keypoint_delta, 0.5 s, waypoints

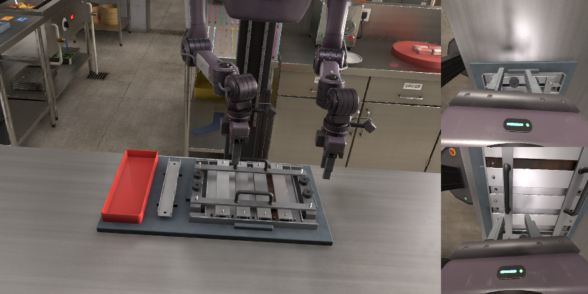R 81 634 992, 0 100 0, 10 0 -99, 44. L 338 641 956, 0 100 -1, -11 -1 -99, 44. Base. Camera 739, 3 52 85, 100 -7 0

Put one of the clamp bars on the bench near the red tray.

R553535516510500501495500501 L531485499508501500495500501 B500499500
